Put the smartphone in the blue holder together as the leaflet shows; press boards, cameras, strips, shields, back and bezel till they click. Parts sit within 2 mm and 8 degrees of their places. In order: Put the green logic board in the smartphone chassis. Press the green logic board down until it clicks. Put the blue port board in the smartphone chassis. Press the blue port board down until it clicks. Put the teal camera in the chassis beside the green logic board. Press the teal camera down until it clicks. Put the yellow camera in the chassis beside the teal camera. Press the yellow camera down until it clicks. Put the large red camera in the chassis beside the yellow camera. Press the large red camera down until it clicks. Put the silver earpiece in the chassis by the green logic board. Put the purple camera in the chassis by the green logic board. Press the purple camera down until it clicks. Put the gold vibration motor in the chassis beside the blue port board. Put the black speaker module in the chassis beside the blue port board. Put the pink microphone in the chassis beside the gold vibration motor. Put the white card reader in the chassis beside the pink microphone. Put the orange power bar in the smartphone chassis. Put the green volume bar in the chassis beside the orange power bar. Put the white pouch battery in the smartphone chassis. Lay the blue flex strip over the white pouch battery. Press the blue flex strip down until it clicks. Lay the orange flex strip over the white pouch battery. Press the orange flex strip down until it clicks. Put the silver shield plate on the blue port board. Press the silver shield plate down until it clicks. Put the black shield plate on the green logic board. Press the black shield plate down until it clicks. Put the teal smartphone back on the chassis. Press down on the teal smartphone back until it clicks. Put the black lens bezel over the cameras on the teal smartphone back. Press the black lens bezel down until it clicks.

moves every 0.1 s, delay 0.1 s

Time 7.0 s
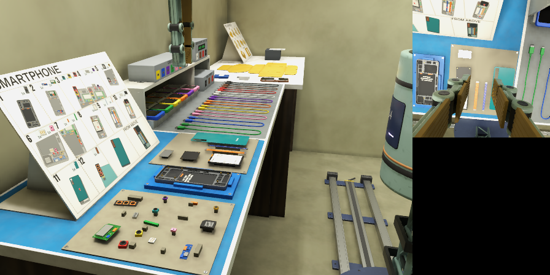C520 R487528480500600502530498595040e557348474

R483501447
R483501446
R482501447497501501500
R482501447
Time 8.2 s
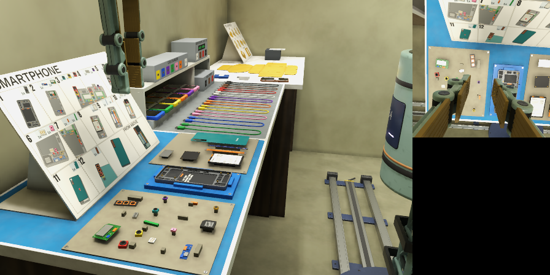C520 R466530413501600501532498595040e545360436

R482505449
R484506451
R486507457
R488507464
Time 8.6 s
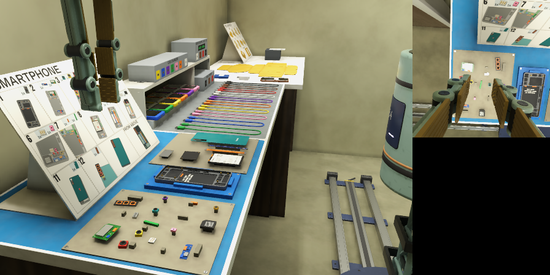C520 R459532392501600502533498594040e541368423

R491508474498501501500
R494508483
R497506492498500501500
hold
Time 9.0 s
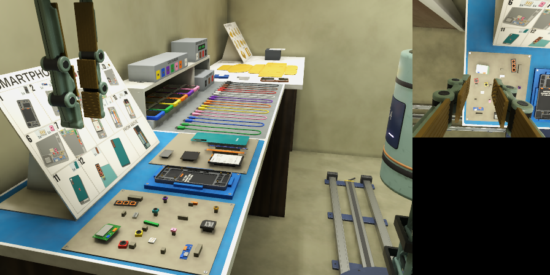C520 R456535382501600501534498594040e538374416

hold
hold
hold
R500502500
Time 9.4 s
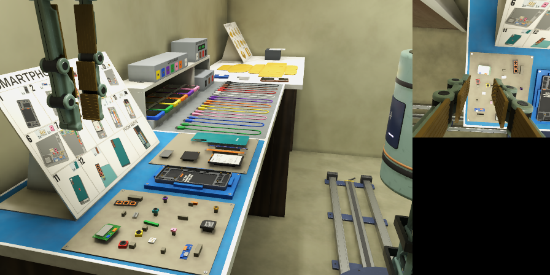C520 R456535382500600500534500594040e538374416

R500507500e500507500
R500514500e500514500
R500521500e500520500
R500525500e499523499
